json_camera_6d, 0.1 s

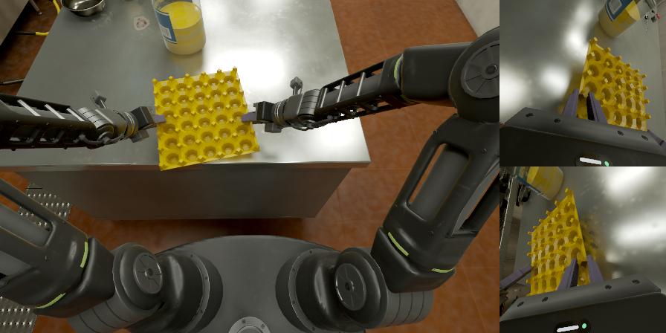R 0 -142 795, -55 -6 83, 83 8 55, 22. L -274 -134 788, 18 -22 96, 89 -37 -26, 20. Camera 716, 0 -46 -89
{"right": {"position": [0.000, -0.142, 0.795], "rotation": [0.099, -0.995, -0.010, 0.830, 0.077, 0.553], "gripper": 0.022}, "left": {"position": [-0.274, -0.134, 0.788], "rotation": [-0.407, -0.904, -0.128, 0.895, -0.366, -0.256], "gripper": 0.020}}

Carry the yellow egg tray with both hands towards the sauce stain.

{"right": {"position": [-0.001, -0.142, 0.795], "rotation": [0.103, -0.995, -0.009, 0.825, 0.080, 0.560], "gripper": 0.016}, "left": {"position": [-0.274, -0.135, 0.789], "rotation": [-0.413, -0.902, -0.128, 0.891, -0.370, -0.263], "gripper": 0.014}}
